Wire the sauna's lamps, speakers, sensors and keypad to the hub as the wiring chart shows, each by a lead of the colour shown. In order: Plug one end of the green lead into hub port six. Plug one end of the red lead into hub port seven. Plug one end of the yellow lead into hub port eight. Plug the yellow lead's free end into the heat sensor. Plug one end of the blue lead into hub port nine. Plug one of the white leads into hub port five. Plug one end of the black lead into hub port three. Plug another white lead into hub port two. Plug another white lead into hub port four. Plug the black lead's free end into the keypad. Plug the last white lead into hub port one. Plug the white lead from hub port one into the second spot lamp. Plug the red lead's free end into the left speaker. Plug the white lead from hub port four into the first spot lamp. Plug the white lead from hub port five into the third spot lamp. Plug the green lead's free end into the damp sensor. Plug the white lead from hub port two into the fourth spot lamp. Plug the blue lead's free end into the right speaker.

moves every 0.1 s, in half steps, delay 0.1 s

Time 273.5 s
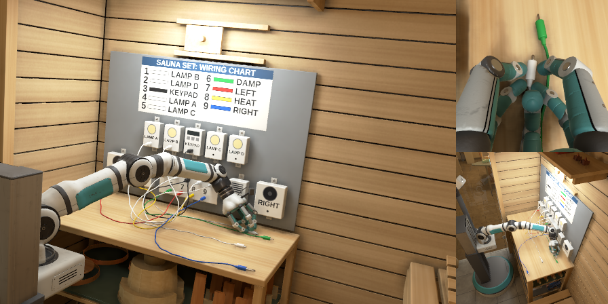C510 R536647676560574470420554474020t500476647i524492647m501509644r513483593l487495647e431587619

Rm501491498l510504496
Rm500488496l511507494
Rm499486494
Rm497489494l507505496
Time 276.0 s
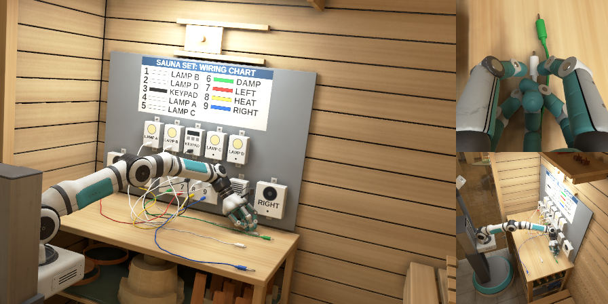C510 R536647676560574470420554474020t500477646i524492647m498490630r513483593l498504640e431587619

Rm505514511
Rt500501499m506514510l492493503
Rm506513508
Rm507511506
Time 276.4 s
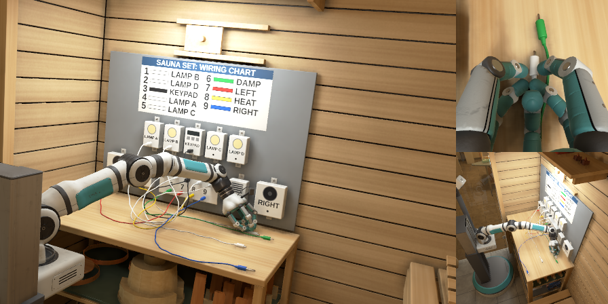C510 R536647676560574470420554474017t500478645i524492647m505506643r513483593l486495646e431587619

Rt500499501m507510505
Rt500498502m507511505
Rt500498502m507512505
Rm506512504
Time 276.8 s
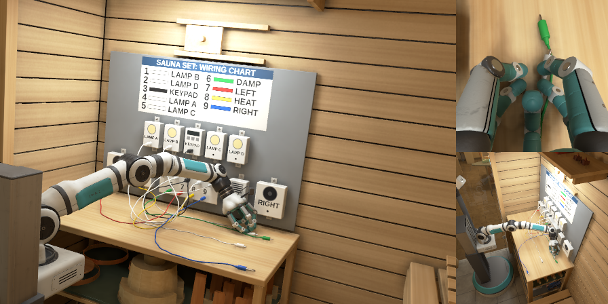C510 R536647676560574471420554474025t500476647i524492647m511513647r513483593l485495647e431587619

Rt500499500m505511504
Rm502509503
Rm498507502
Rm495504501
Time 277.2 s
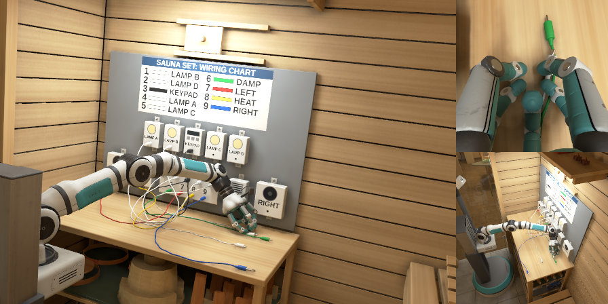C510 R536646676560574471420554474027t500476647i524492647m512515648r513483593l485495647e431587619

Rm493502501
Rm492500500
R499504498500498500500m492499499
R499504498500496500500m494499498
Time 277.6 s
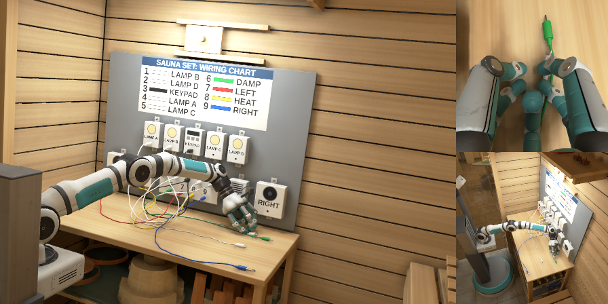C510 R536647675560574470420554473024t500476647i524492647m508512647r513483593l485495647e430587619

Rm496501497
Rm500505499
Rm503507500
Rm504504502
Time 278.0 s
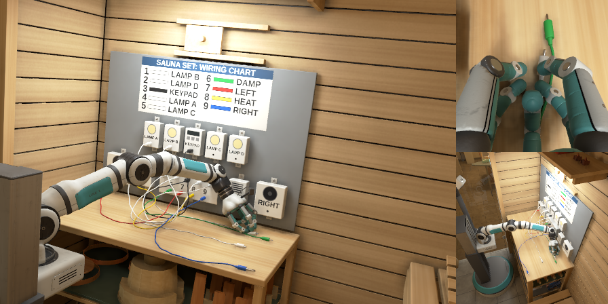C510 R536647676560574471420554472024t500476647i524492647m507512644r513483593l485495647e430586619

Rm503502503
hold
hold
R502478496503500497500
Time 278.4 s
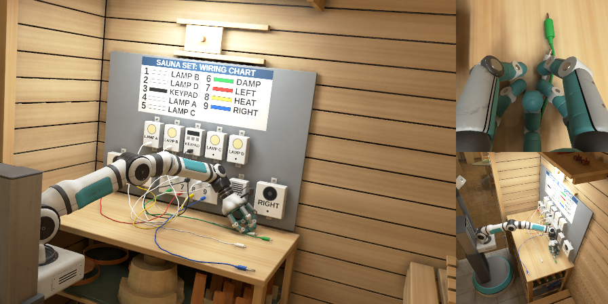C510 R536647676560574471420554472024t500476647i524492647m509511646r513483593l485495647e430586619

R507460489
R521462472503502497500
R537476453502506499500
R546490446500508500500
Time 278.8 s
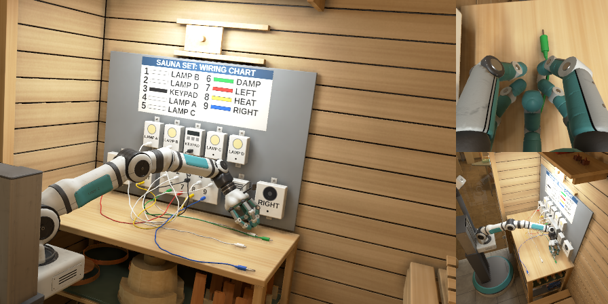C510 R541640670561574471421556475025t500476647i524492647m510513647r513483593l485495647e432582616

R544502447498508501500
R530516464
R513528481498502501500
R502526493
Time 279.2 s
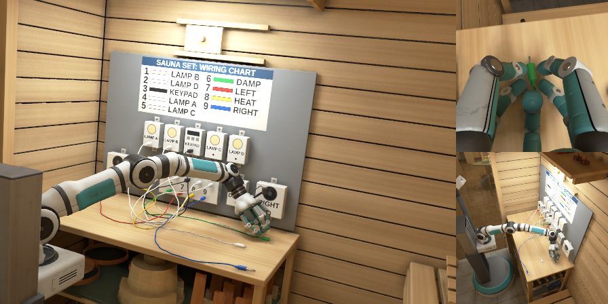C510 R548644662559574468419554478025t500476647i524492647m510513647r513483593l485495647e436587614

R500516497
R496508493
R493502485
R488496473
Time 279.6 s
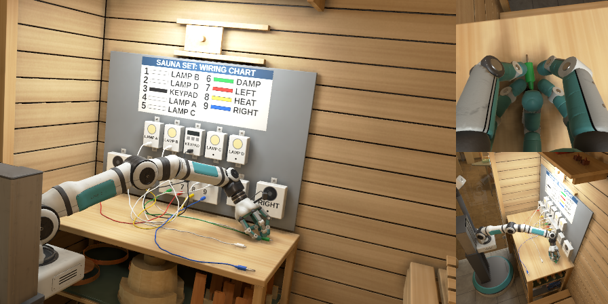C510 R548647661559574468419554477025t500476647i524492647m510513647r513483593l485495647e436585613

R482496463
R481498456
R481494459
R489474478
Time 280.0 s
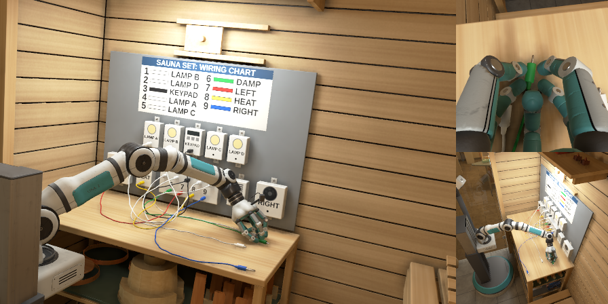C510 R544646652559574468419555477025t500476647i524492647m510513647r513483593l485495647e433573608

R494456502
R486466530503504500500
R473482552504508499500
R466492562503510497500
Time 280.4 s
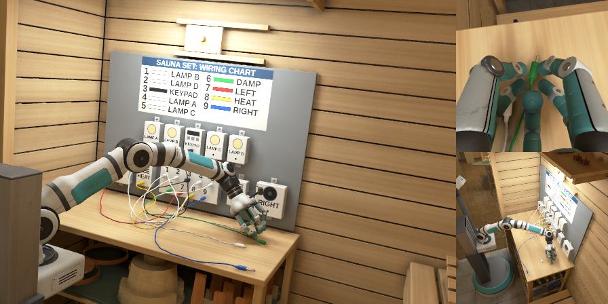C510 R540640660558575468419555482025t500476647i524492647m510513647r513483593l485495647e431574610

R464492562503510497500
R465492561505510496500
R468492556505510496500
R480496532
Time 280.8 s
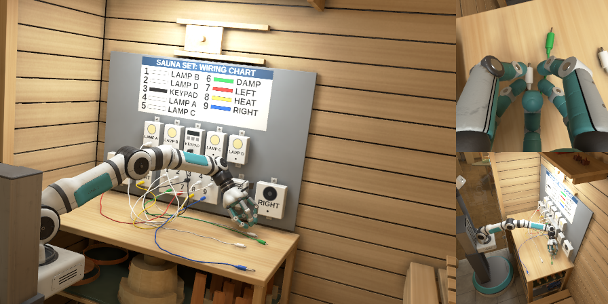C510 R534639672557574466419558489025t500476647i524492647m510513647r513483593l485495647e429583618

R494498508
hold
hold
R505508493498496501500
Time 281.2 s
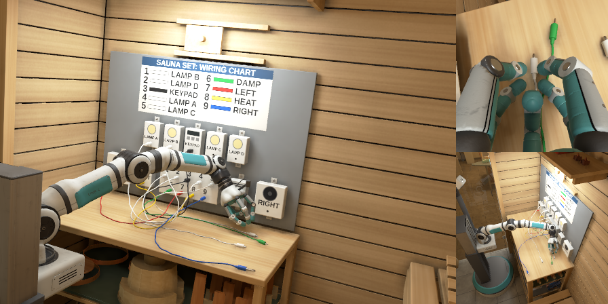C510 R533639673557574465419558489025t500476647i524492647m510513647r513483593l485495647e429584619

R512518490497494503500
R511522488497492503500
R506522492497492503500
R503518495495492504500
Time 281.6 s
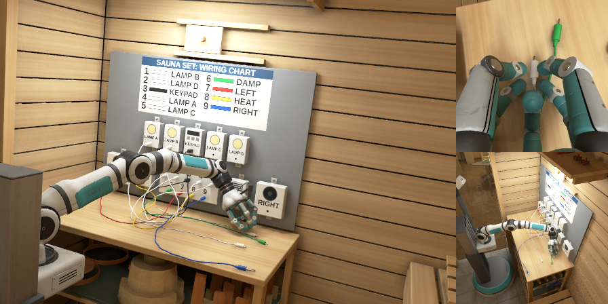C510 R535643672558574467419556483025t500476647i524492647m510513647r513483593l485495647e430584618

R502516496495492504500
R500512497
R500508497
R500504497
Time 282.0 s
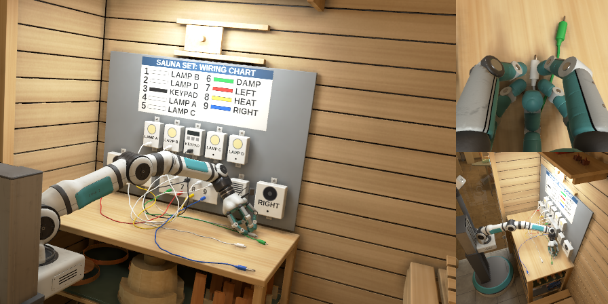C510 R536647671558575467418554479025t500476647i524492647m510513647r513483593l485495647e431585618

R499500498
hold
hold
hold
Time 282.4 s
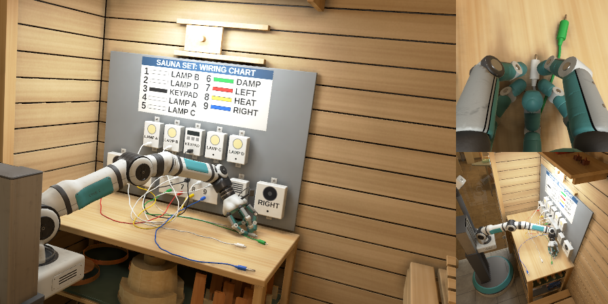C510 R536647671558575467418554479025t500476647i524492647m510513647r513483593l485495647e431586618

hold
Rm495494499l507503499
Rm494492498l509503498
Rm494491497l510503497
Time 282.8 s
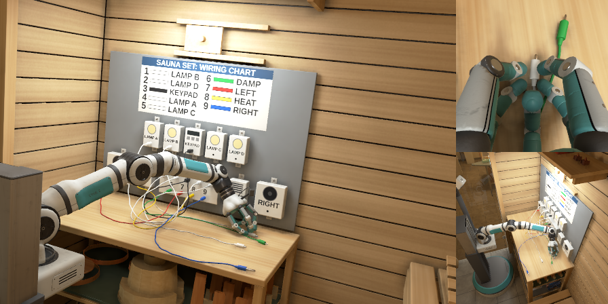C510 R536647671558575467418554479022t500476647i524492647m507509647r513483593l489496646e431586618

Rm495493496l508503496
Rm493491494l510504494
Rm492490492l512505492
Rm490489491l513506492
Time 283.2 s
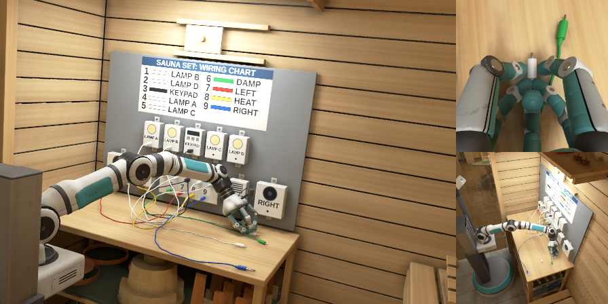C510 R536647671558575467418554479018t500476647i524492647m505504645r513483593l494497645e431586618

Rm489489490l513508491
Rm487490490l513510490
Rm486491490l513511490
hold
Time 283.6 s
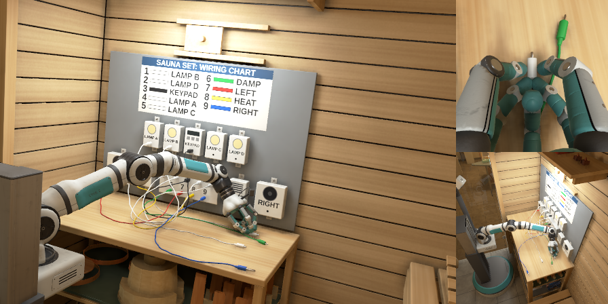C510 R536647671558575467418554479018t500476647i524492647m504505646r513483593l495498645e431586618

hold
Rm495495495l506503495
Rm493491492l509503493
hold
Rm493492493
Rm492493493l508506494
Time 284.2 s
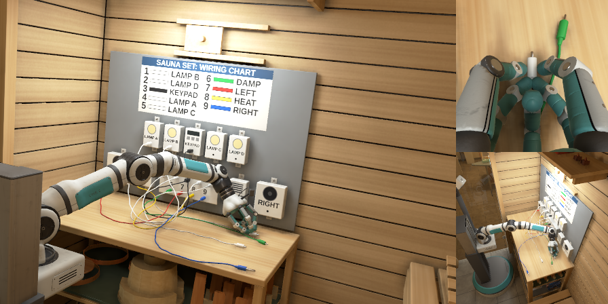C510 R536647671558575467418554479018t500476647i524492647m505503645r513483593l495496645e431586618

hold
Rl508505494
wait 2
R497464497502498496500
R497432497504496489500
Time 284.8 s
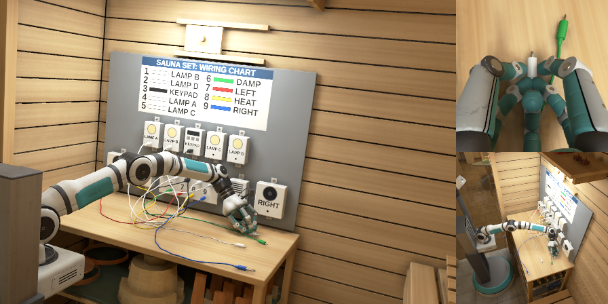C510 R536647671558575467418554479018t500476647i524492647m505503645r513483593l495496645e430583617

R495422497503488482500
R493432495498480476500
R490438498498474476500
R486444499499472477500
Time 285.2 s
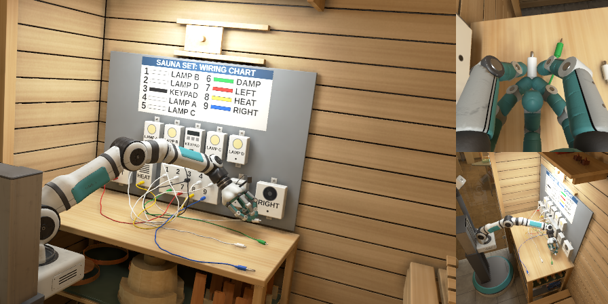C510 R536629671574564477433567469018t500476647i524492647m505503645r513483593l495496645e423566611

R479450500499470480500
R472456500501468483500
R466460500503468485500
R465462498502466487500
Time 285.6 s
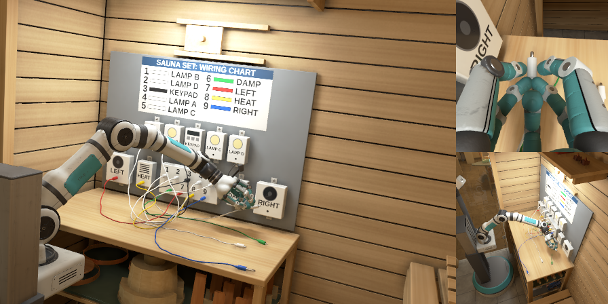C510 R531620672584554494449575457018t500476647i524492647m505503645r513483593l495496645e413551602

R465464498504466489500
R466464497505466490500
R465464498506464495500
R465464498505464496500
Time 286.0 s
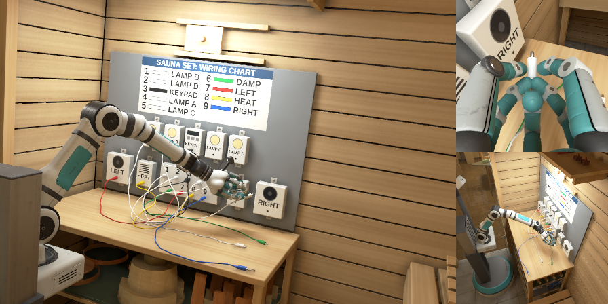C510 R523612673587546518468580448018t500476647i524492647m505503645r513483593l495496645e405541591

R465466498505464496500
R463466500504464499500
R463464500504464502500
R463464500504464502500
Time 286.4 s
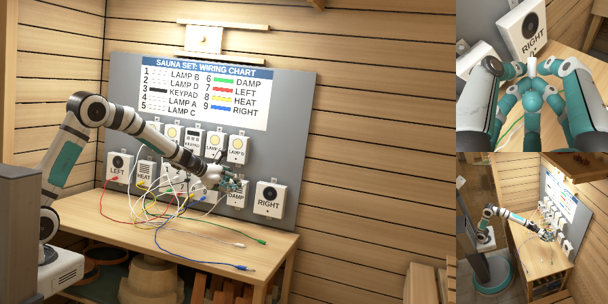C510 R515604674579544543485582444018t500476647i524492647m505503645r513483593l495496645e398535580

R462464501500464503500
R462462501495464504500
R460460505494464505500
R460460505491464505500
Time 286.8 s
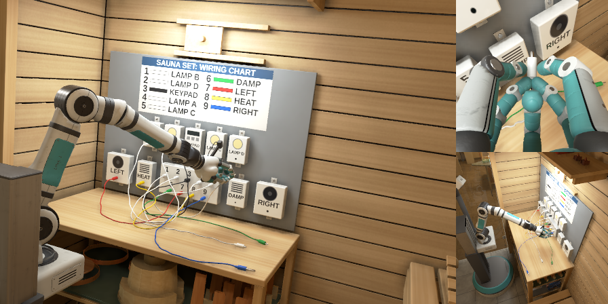C510 R506597675564546562499581441018t500476647i524492647m505503645r513483593l495496645e393532573

R458460506488466505500
R458458509485468504500
R458458512481470506500
R457460518478470505500
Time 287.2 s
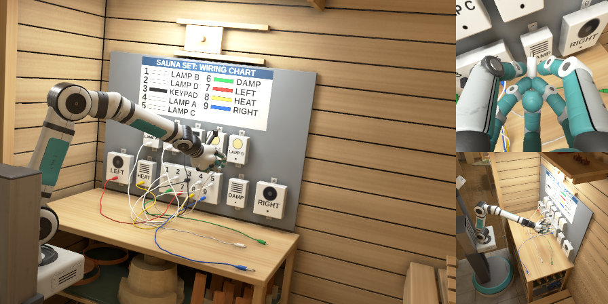C510 R495587678543557570513573433018t500476647i524492647m505503645r513483593l495496645e391531571

R457462526477472504500
R462468535476474502500
R476480552473476499500
R489492567475480498500
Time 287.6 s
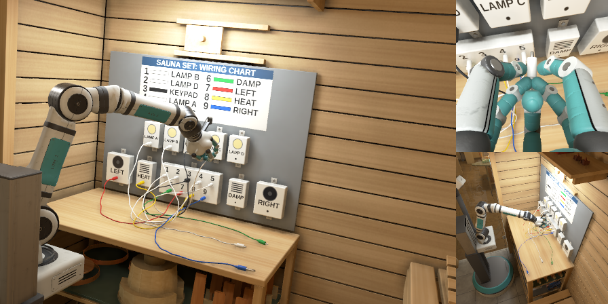C510 R487581685530568567525562425018t500476647i524492647m505503645r513483593l495496645e394533576

R500502562486486499500
R509506545
R508502522
hold
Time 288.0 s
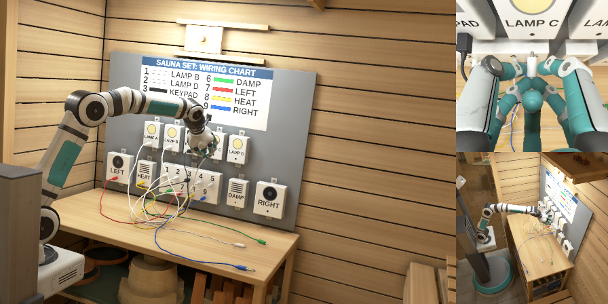C510 R487583697525575562532554422018t500476647i524492647m505503645r513483593l495496645e401537585

hold
hold
R500500497
R500500497500498500500
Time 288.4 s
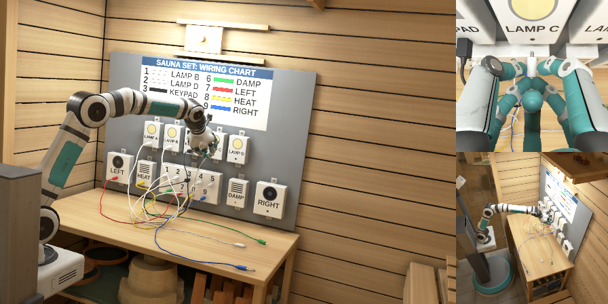C510 R488583697525574562532554422018t500476647i524492647m505503645r513483593l495496645e401537585

hold
R500498500
R505500509
R510502521
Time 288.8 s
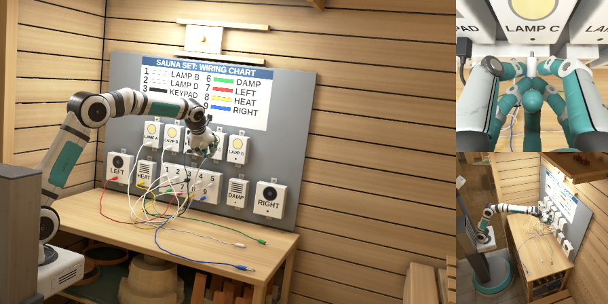C510 R488583697525574562533554423018t500476647i524492647m505503645r513483593l495496645e402538586

R508502519
R505500512
R502496506
R501496504
